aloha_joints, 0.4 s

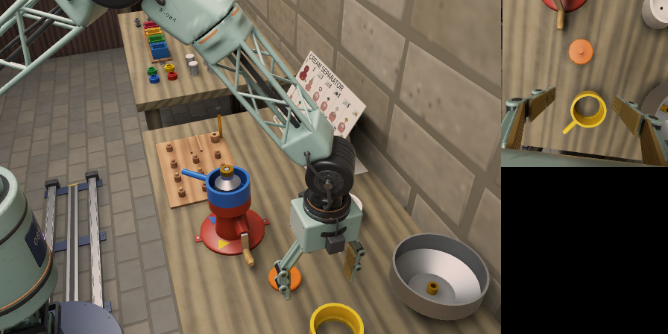R joints 28 51 92 1 38 -119, 779 -398 124, -1 2 -100, 100 1 -1, 140. Torso joints 161. Camera 487 -977 974, 20 76 -62, 96 -28 -4
[0.493, 0.895, 1.599, 0.019, 0.668, -2.085, 0.79, 0.161]

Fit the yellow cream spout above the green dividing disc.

[0.538, 0.995, 1.474, 0.001, 0.674, -2.089, 0.79, 0.161]
